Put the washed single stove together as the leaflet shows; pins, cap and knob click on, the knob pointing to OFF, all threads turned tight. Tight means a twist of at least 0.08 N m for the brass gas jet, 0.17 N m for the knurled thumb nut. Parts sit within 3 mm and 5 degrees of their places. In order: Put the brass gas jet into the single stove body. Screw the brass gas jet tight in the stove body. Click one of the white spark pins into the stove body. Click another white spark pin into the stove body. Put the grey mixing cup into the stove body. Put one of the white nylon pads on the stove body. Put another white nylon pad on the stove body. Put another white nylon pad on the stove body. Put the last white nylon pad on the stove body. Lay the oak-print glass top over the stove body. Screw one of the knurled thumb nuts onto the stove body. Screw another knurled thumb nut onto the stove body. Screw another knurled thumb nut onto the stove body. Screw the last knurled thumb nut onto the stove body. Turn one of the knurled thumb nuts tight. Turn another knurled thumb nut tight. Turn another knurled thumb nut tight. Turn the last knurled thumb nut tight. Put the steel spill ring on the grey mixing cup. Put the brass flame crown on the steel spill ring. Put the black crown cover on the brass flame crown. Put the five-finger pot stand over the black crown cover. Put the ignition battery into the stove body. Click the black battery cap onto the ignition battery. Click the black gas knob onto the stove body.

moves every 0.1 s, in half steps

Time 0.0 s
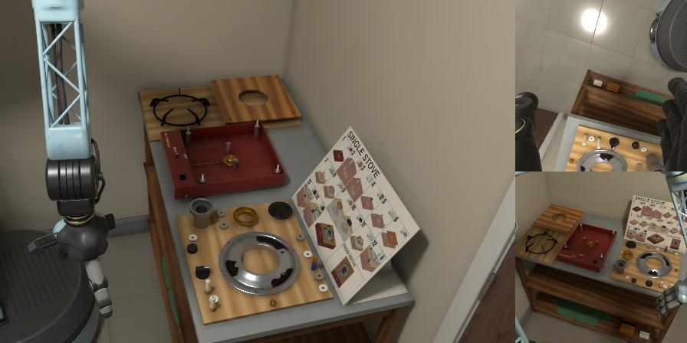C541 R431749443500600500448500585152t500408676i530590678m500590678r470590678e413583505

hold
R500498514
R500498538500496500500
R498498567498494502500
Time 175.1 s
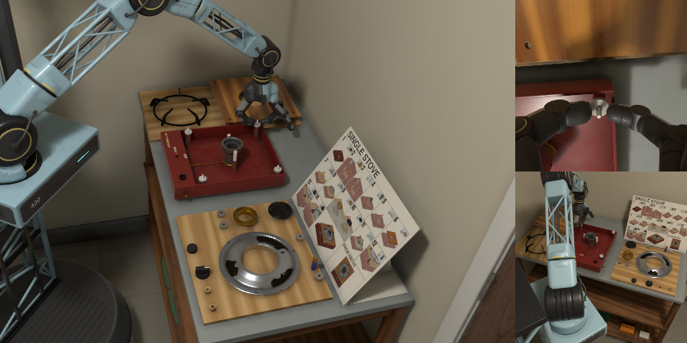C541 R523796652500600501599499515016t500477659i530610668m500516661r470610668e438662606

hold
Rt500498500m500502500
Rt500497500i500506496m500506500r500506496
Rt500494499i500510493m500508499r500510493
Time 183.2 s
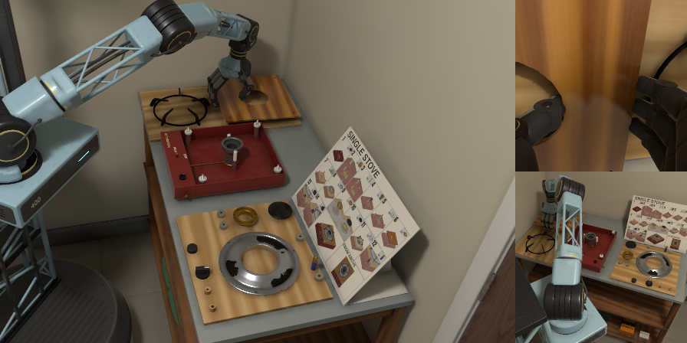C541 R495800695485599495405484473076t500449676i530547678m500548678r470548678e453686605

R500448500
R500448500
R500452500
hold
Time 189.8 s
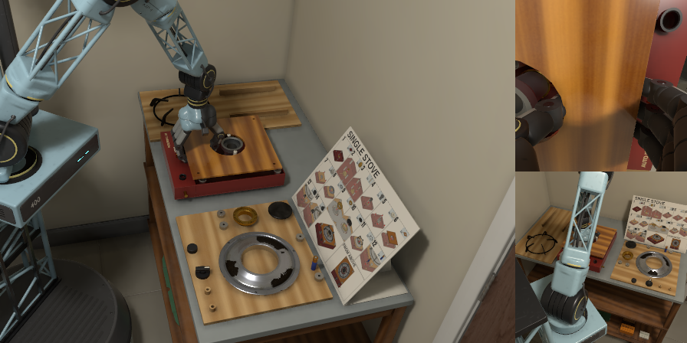C541 R474792607501600501404501472068t500451675i530542678m500542678r470542678e434629552

hold
hold
R500494500
R500490500499500504500
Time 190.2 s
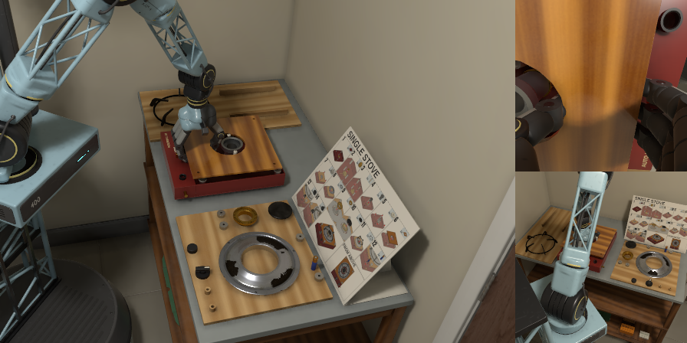C541 R474792607501600501404502472059t500455675i530538677m500538677r470538677e433628552

R502484502497500509500
R502482500498500510500t500536489i500481497m500479496r500481497
R504478499496500511500
R504474501496500513500
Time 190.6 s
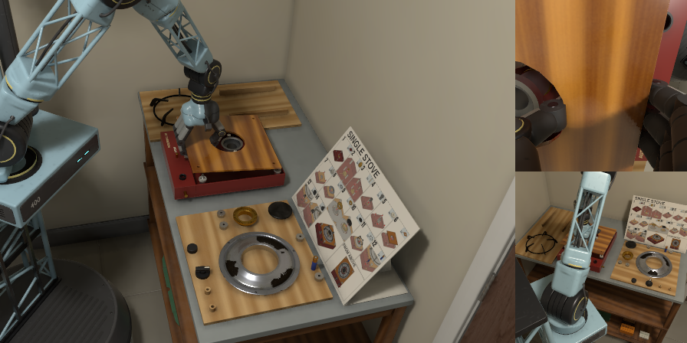C541 R475788607495600498404495472055t500457674i530536677m500535676r470535676e434629550

R506472501496500515500
R506474501496500515500t500535490i500482497m500481497r500483497
R506472501498500512500
R504476501497500509500
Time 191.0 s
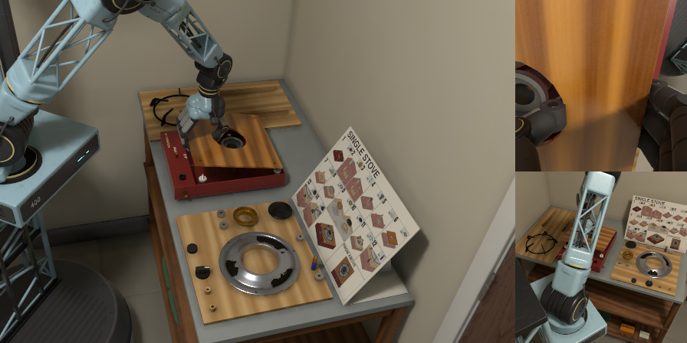C541 R476783607487599497405486473055t500457675i530535677m500535677r470535677e436630547

R502486500499500506500t500534490i500483497m500482496r500484497
hold
Ri500484497
Rt500534490
Rm500483497
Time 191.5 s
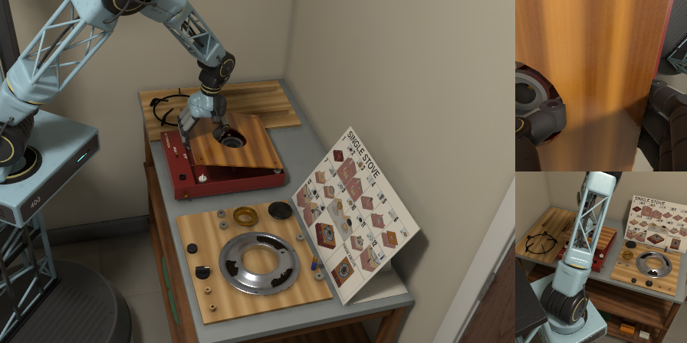C541 R476782608485599496405485473055t500457675i530535677m500535677r470535677e437630546

R504500501
R510502502
R512498502498500502500
R510492502499500504500
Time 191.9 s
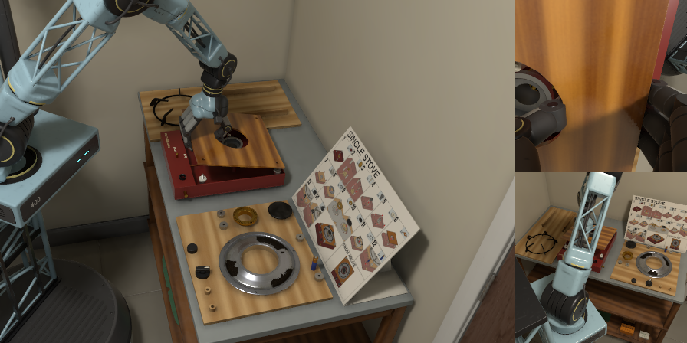C541 R478782608485599496405485472055t500457675i530535677m500535677r470535677e438631547

R508492501
R506498501
R500504500
R498506500
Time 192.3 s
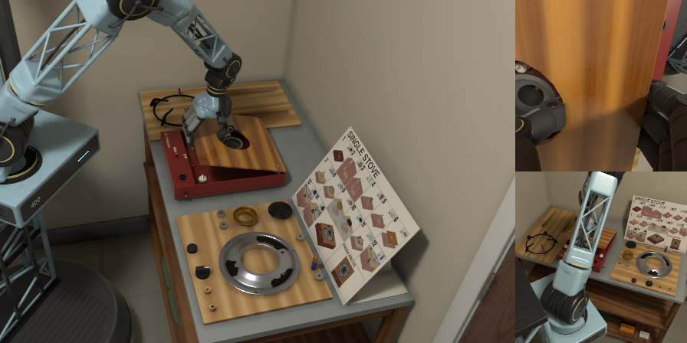C541 R479783608483598495406482473055t500456675i530534677m500534677r470534676e440633547

R496506499
R496508499
R496510499501500496500
R498510498501500496500
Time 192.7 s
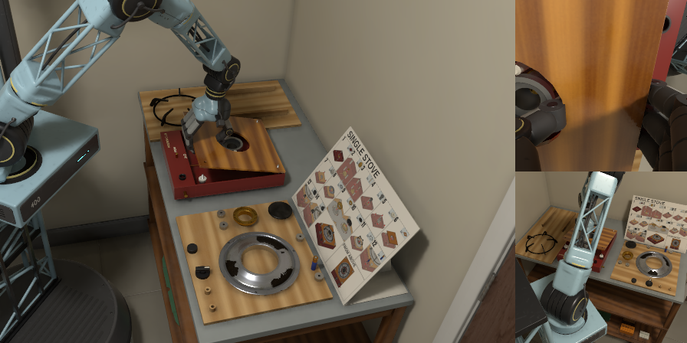C541 R479786608484599496405484473055t500456675i530534677m500534677r470534676e441634547

R498504498
R500500500
Ri500485498r500486498
hold
hold
